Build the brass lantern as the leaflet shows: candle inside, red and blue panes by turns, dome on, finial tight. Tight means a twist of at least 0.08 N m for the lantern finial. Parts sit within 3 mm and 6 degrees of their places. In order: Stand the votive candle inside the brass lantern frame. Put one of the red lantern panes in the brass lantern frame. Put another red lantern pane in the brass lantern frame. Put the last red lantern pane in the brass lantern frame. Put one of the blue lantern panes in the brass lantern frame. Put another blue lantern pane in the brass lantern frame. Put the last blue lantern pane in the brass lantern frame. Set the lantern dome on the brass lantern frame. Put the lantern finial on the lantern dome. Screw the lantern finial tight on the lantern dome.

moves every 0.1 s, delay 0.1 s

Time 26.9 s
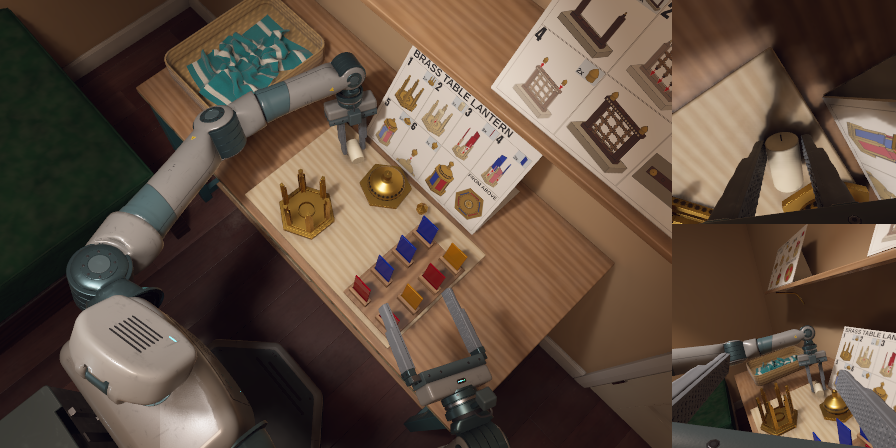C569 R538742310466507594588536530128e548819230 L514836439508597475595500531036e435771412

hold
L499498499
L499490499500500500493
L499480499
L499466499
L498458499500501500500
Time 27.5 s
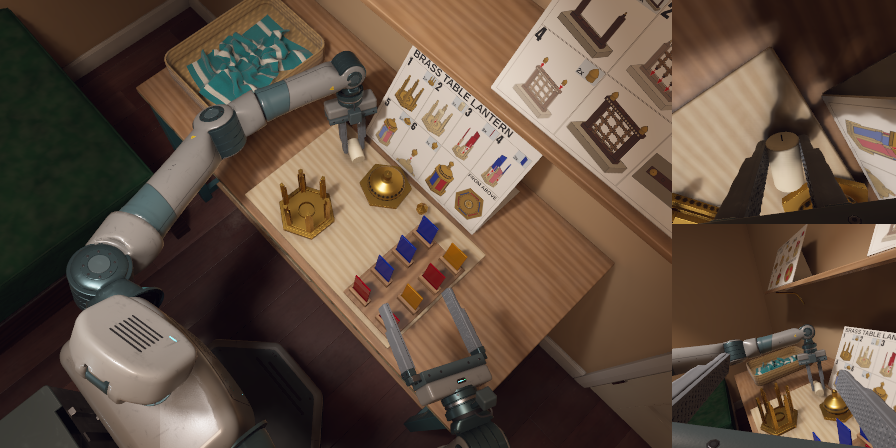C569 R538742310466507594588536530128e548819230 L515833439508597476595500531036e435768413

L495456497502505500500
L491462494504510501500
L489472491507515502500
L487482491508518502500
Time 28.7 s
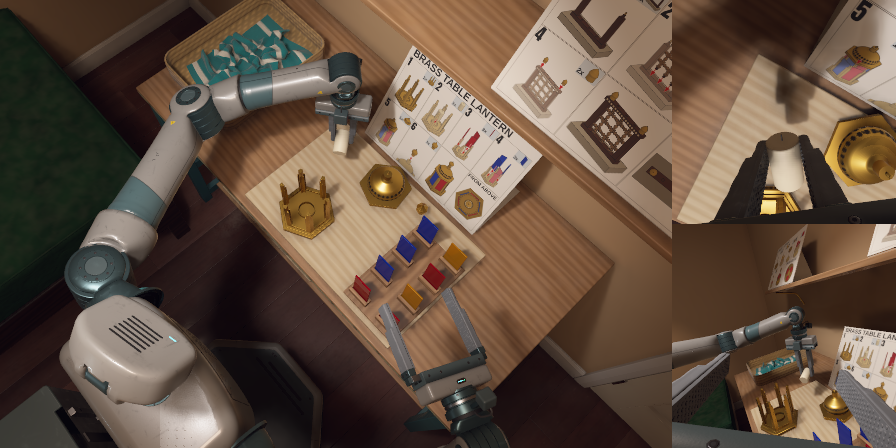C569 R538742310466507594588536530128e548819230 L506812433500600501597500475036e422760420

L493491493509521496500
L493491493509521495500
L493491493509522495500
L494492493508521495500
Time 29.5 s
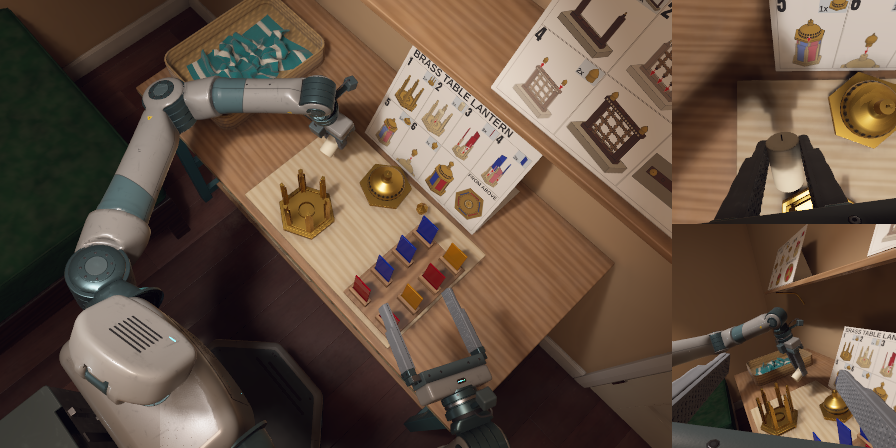C569 R538742310466507594588536530128e548819230 L502807429517597518572500431036e406759423

L496492491506521492500
L496492491506521491500
L496491490505521491500
L496492491504520491500
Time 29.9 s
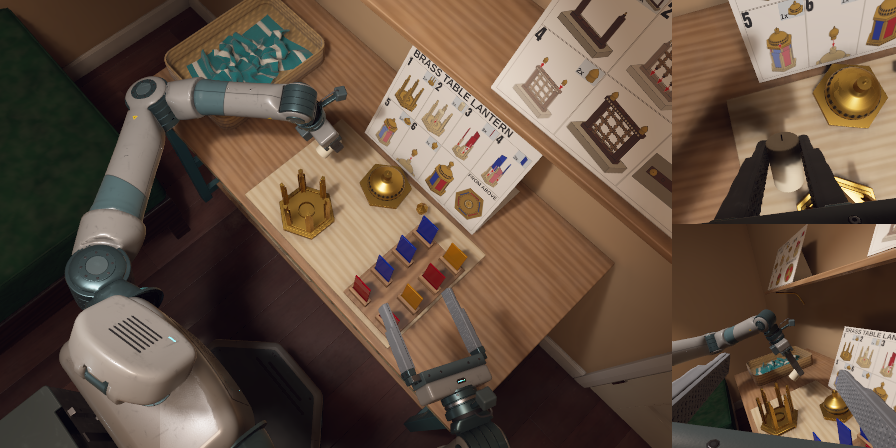C569 R538742310466507594588536530128e548819230 L501805426531593520553500415036e396760423

L497494493503514494500
hold
L500498498500503499500
hold
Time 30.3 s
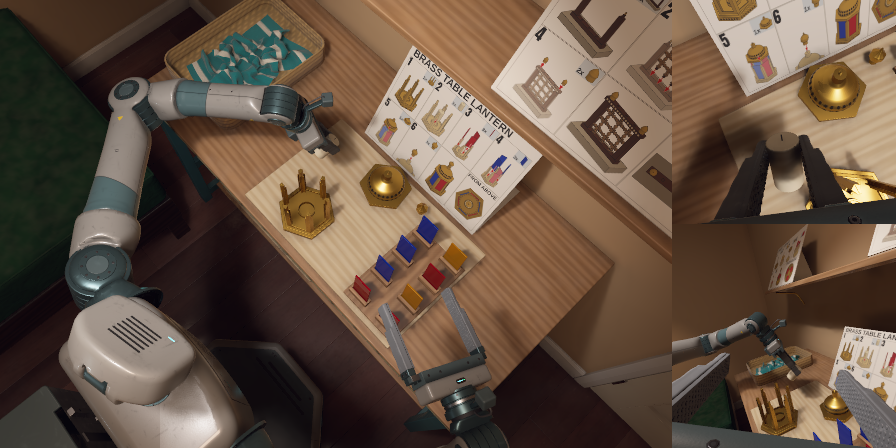C569 R538742310466507594588536530128e548819230 L500803424540590517539501408036e390760423

hold
hold
L498497496501507497500
L497494492502514493500
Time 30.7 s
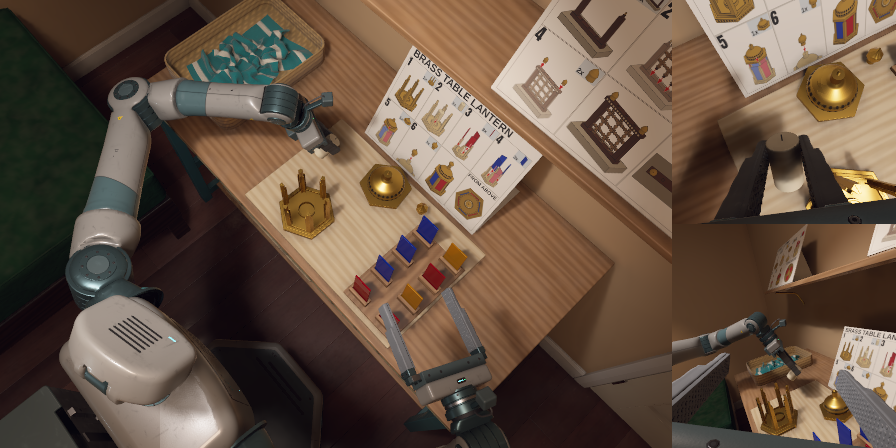C569 R538742310466507594588536530128e548819230 L500803424541590516538500407036e389760423

L496492489503519490500
L496491488503521489500
L496491487502521490500
L496491488501522490500
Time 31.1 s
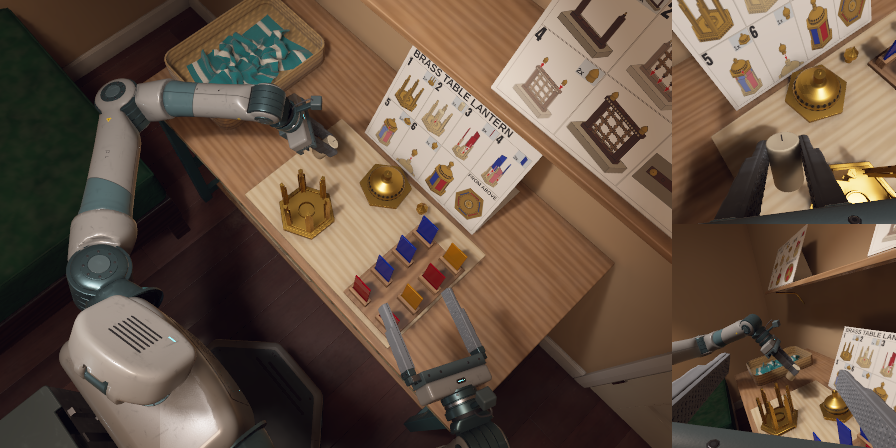C569 R538742310466507594588536530128e548819230 L499801420554584508513500401036e379761422

L496491487500521490500e474498496
L495491487499521489500
L495490486499521489500
L494491486498522489500
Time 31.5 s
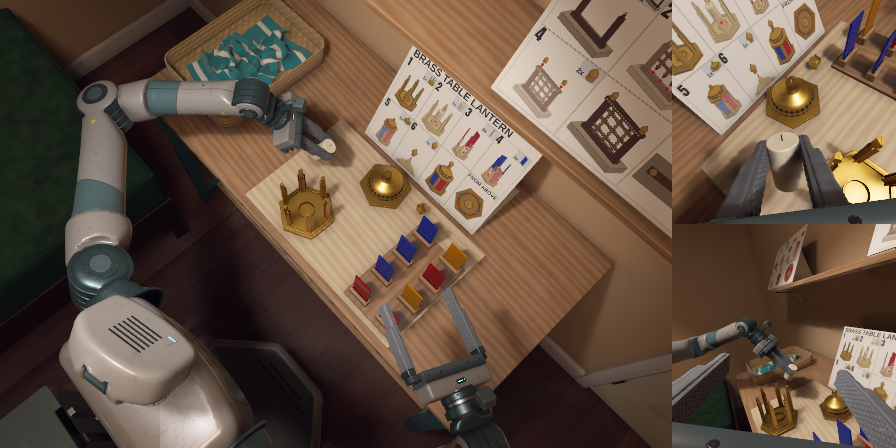C569 R538742310466507594588536530128e549819230 L497798416564576492488500401036e370760421

L495491485498522490500
L494491485497521490500
L494490485497521490500
L493491484496521490500
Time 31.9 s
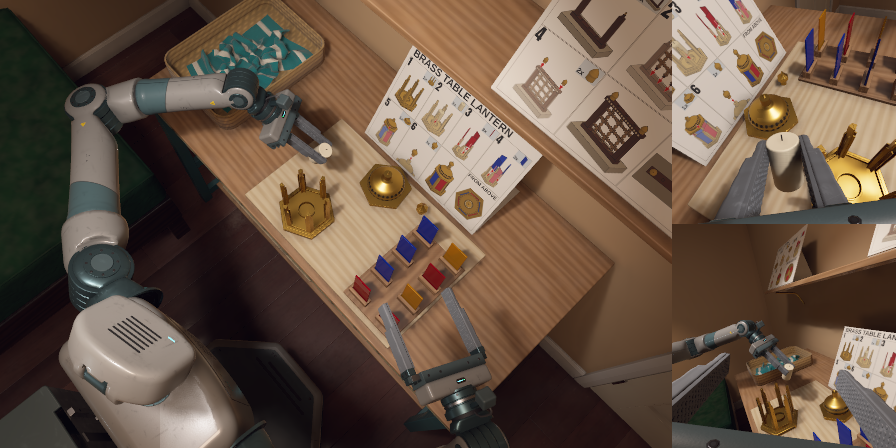C569 R538742310466507594588536530128e549819230 L496796412568569475466500406036e366762419

L493490484495522491500
L492491484495522491500
L492491484494522491500
L491491483494522492500
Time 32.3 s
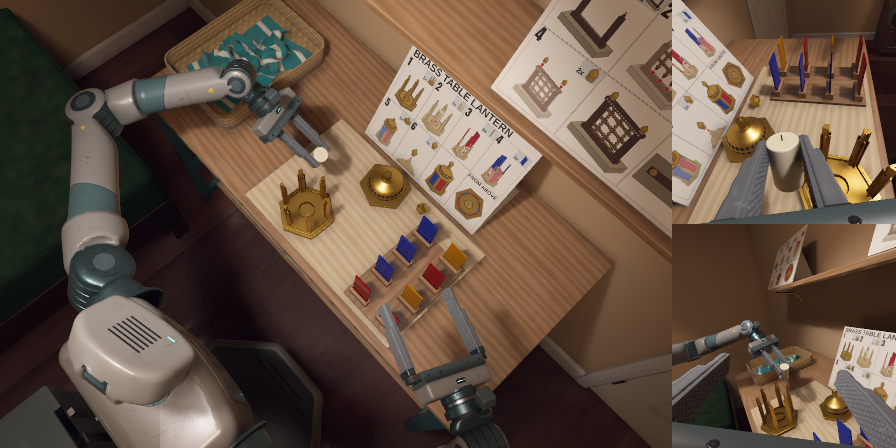C569 R538742310466507594588536530128e549819230 L493793407566559454443500418036e367766419

L491491482493521492500
L491491482493521493500
L490492482492521493500
L489492482492522494500
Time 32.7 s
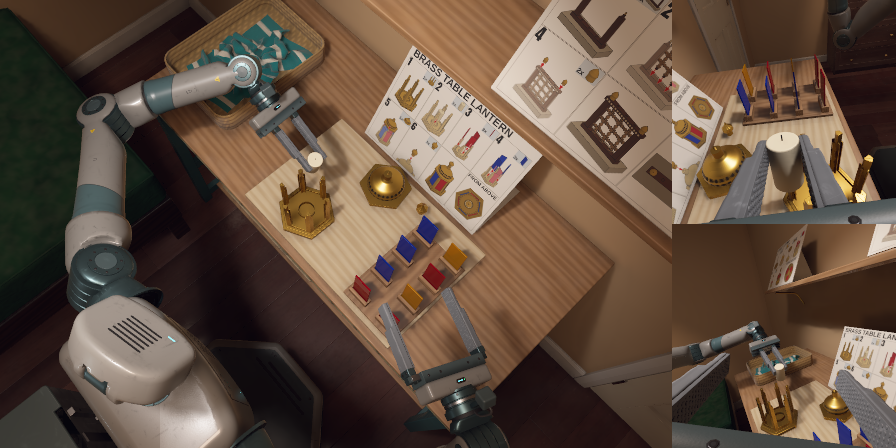C569 R538742310466507594588536530128e549819230 L490790402557549434424500434036e373771419

L489493481492522494500
L489494481491522495500
L490496480491521496500
L491499481491520497500
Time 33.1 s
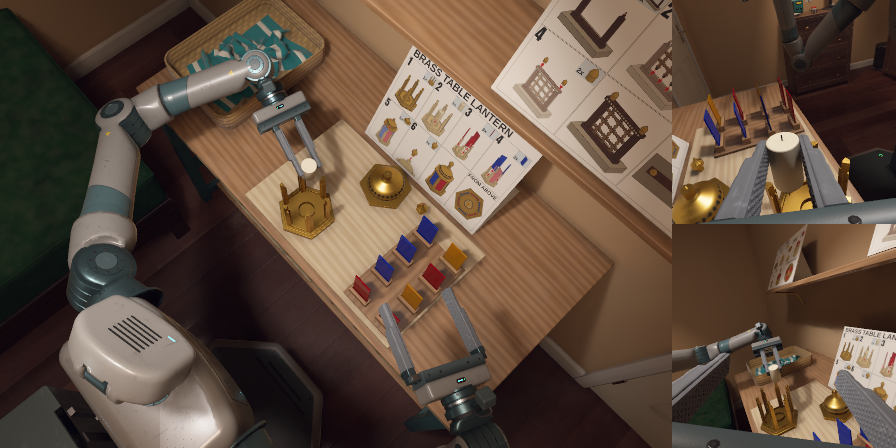C569 R538742310466507594588536530128e549819230 L486788396541538417410500456036e383775419

L492502483492518497500
L493504485493516498500
L495507489495512498500
L496508492497508499500
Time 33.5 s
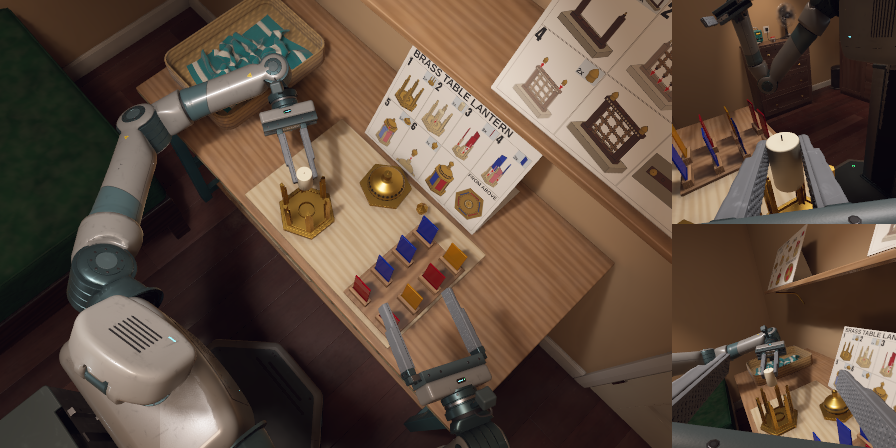C569 R538742310466507594588536530128e549819230 L484789390523528407403500476036e392780418

L498507495
hold
L499501498500501500500
L499499499
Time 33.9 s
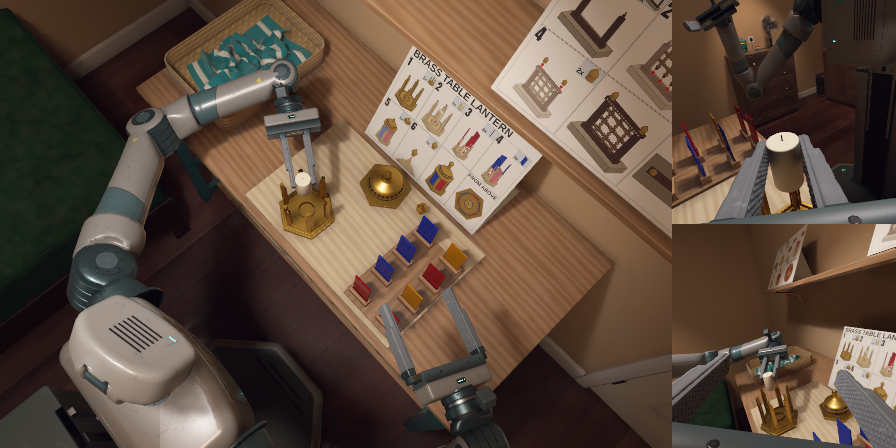C569 R538742310466507594588536530128e549819230 L483791389518526405402500481036e393781418

Le503497501
hold
hold
hold
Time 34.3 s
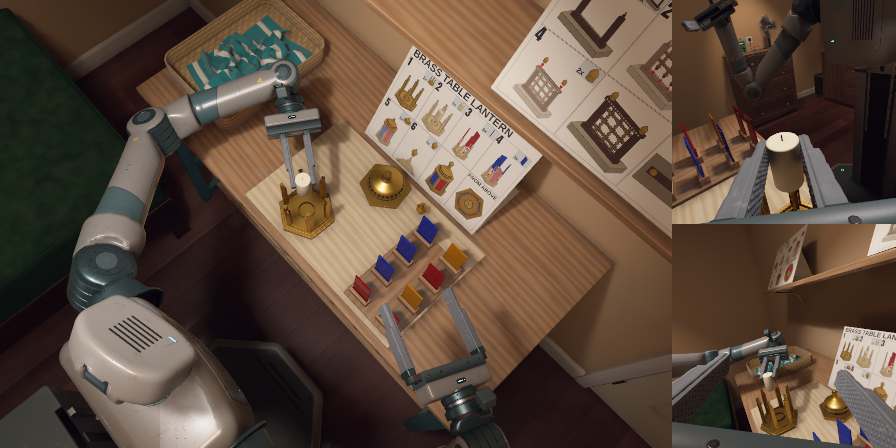C569 R538742310466507594588536530128e549819230 L483791389518526405402500482036e394780418

L500508499500499501500
L500519499
L499532499
L499541499
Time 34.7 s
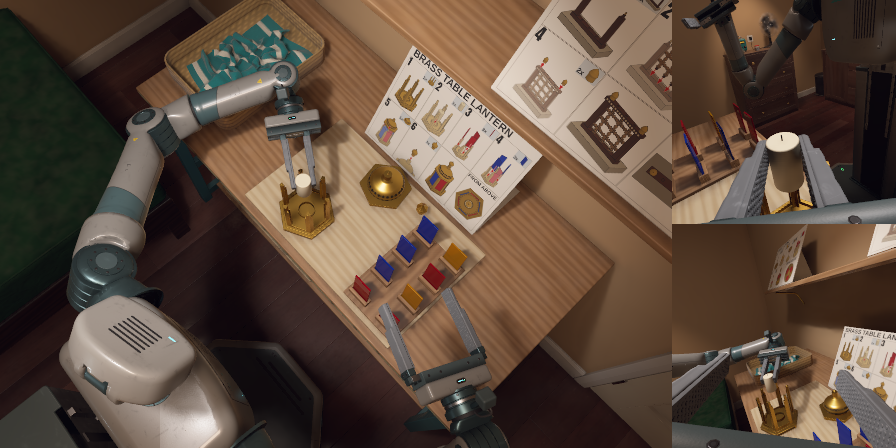C569 R538742310466507594588536530128e549819230 L483795389518526405402499481036e394782417

L499548499
L500551498
L500548499
L499541499
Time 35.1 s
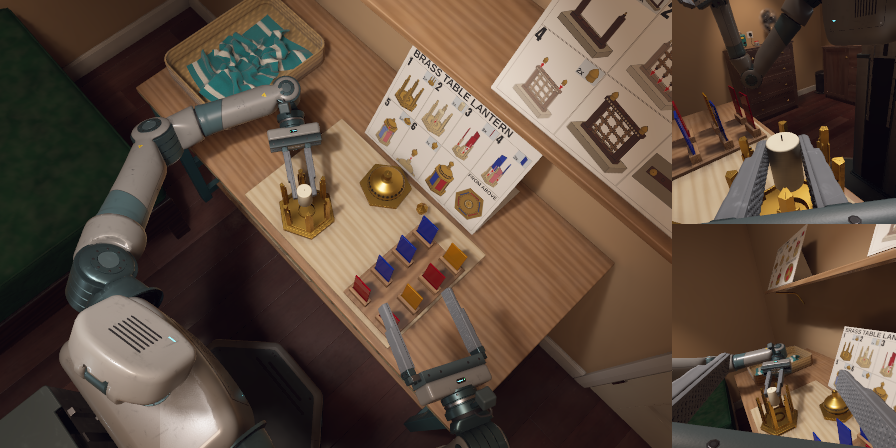C569 R538742310466507594588536530128e549819230 L483812389518525405402499481036e395790414

L499532499
L499523499
hold
L500505498
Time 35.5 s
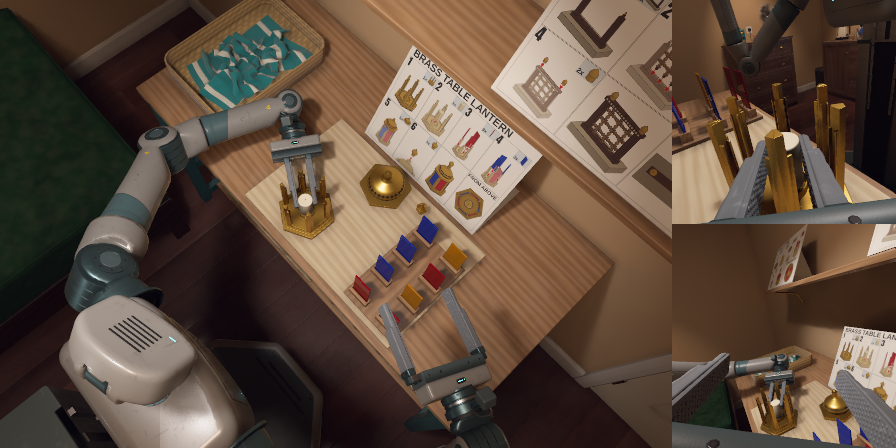C569 R538742310466507594588536530128e549819230 L483823389518526405402499481036e397793412

hold
hold
L499499499
L499499499500500501511
hold
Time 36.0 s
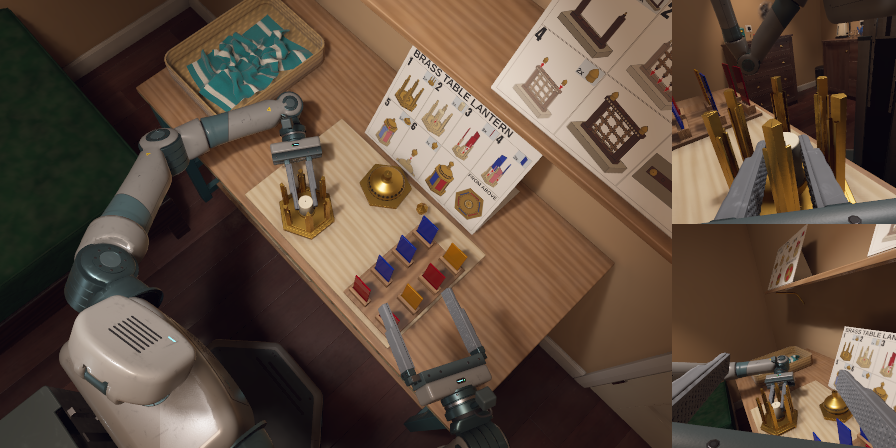C569 R538742310466507594588536530128e549819230 L483823389518526405402499481037e397793412

hold
hold
R500499498 L499498500
R505499492500502500500 L499492504
R512499485500505500500 L498485508
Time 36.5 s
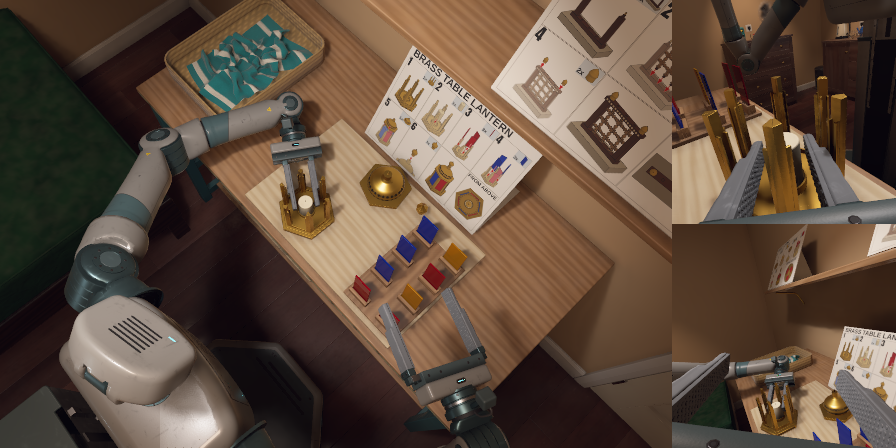C569 R538742309466507594589536529128e549819230 L483823389518526405402498481047e397793412

R521499475500508500500 L497474509e500485507
R527499468500512500500 L498468505501499500500
R534500461500515500500 L500465487504496501500
R538500457500518500500e494502465 L503468467506493503500
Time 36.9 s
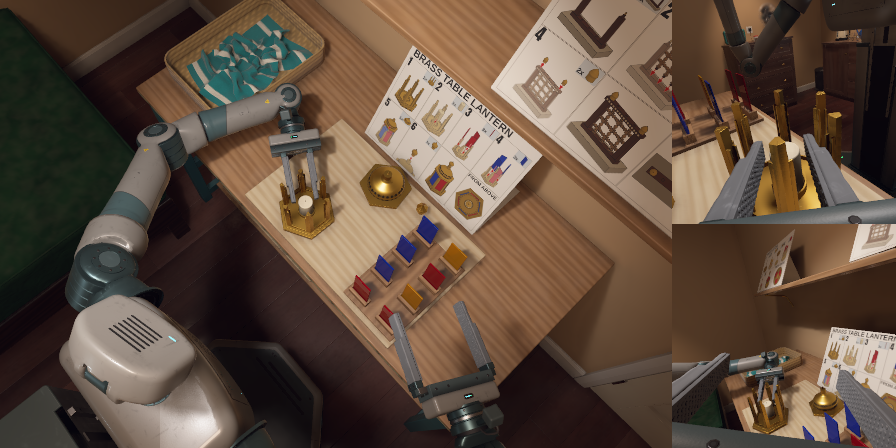C569 R547742300478507597592536518128e548819220 L483814391519528406402498479047e394788415

R537499457500517500500e494502469 L505470451508490504500
R532499461500515500500 L508471444509489504500
R525499470500511500500 L511473444510487504500
R519499478500507500500 L516475444511486505500
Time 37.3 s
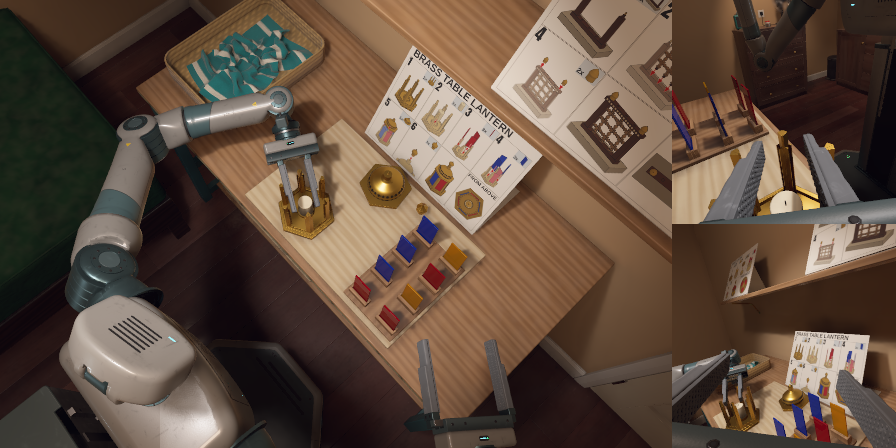C569 R558742287495507600593536502128e546820210 L485805376527537411405496469047e383783416

R511500487500504500500 L523479446511485505500
R505500494 L529482447511485505500
L535486449511485505500
L539489451511485505500
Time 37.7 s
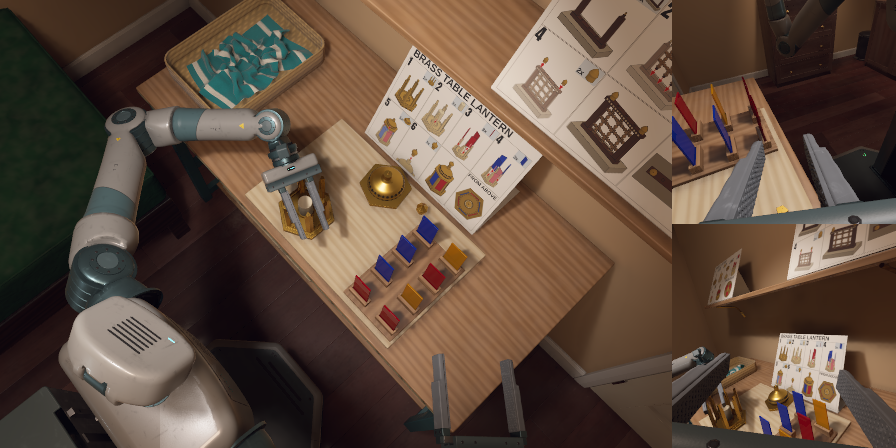C569 R562742283500507600593536498128e545820207 L494798355540553425413496451047e385778418

L543493454511486505500e554486506
L544496457510487504500e561487503
R499499499 L542498463509489503500
L537499469507491503500
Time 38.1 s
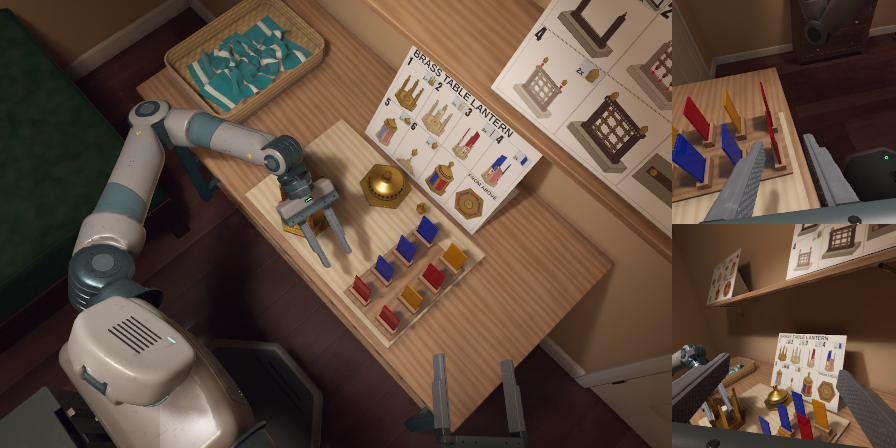C569 R562742283500507600593536497128e545820207 L507797342546563437421497439047e404774420

L530499476506493502500
L523499481504495501500
L513499489
L506499495501498500500
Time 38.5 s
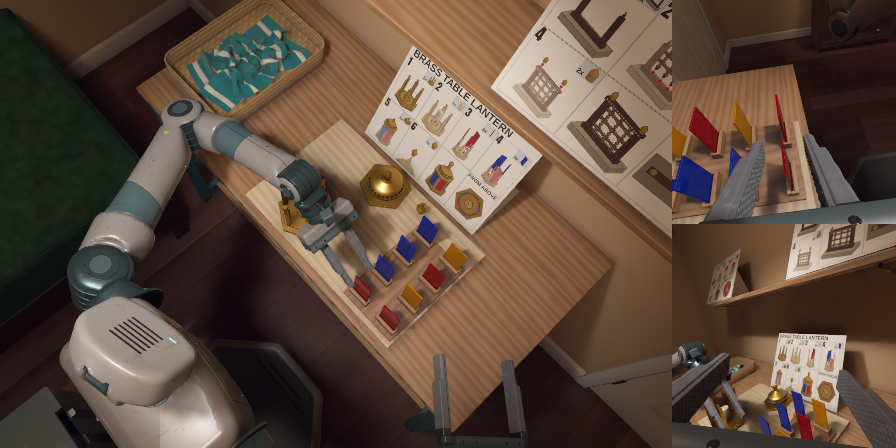C569 R562742283500507600593536498128e545820207 L518797334549568445426500433047e418772418

hold
hold
hold
hold
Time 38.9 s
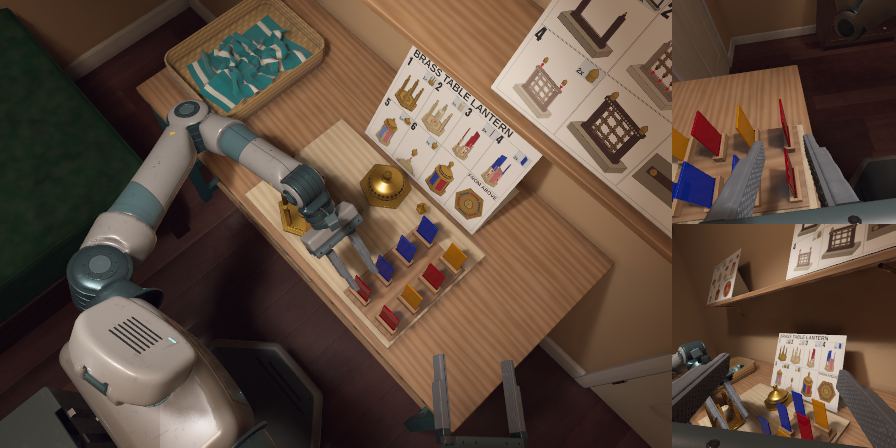C569 R562742283500507600593536498128e545820207 L519797333549568446426500432047e419772417

hold
R498498500 L498500500
hold
R497498500
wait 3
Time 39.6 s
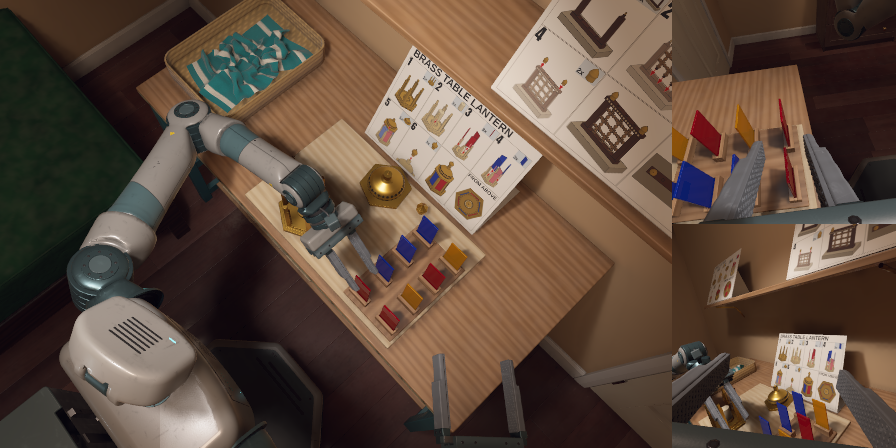C569 R562742283500507600593536498128e545820207 L519797333549568446426500432047e419772418

L500508498500500500479
L501517497
L502527495
L502529496
L501528497
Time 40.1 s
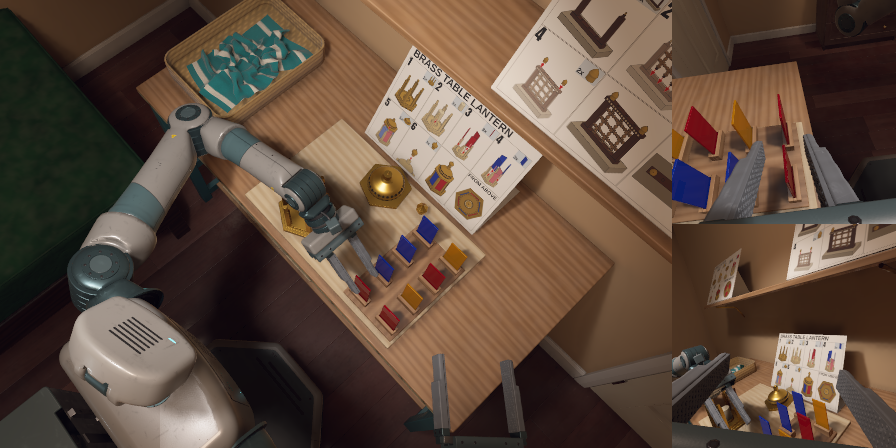C569 R562742283500507600593536498128e545820207 L519803332549568446426500432047e419777416

L500523499
L499514499
L499506500
hold
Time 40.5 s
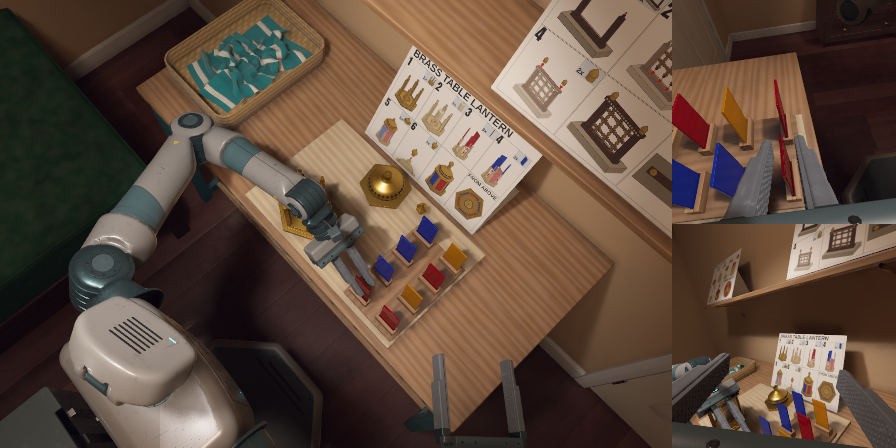C569 R562742283500507600593536498128e545820207 L520811332549568446426500432026e418781415

hold
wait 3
L498499499500500500474
hold
hold
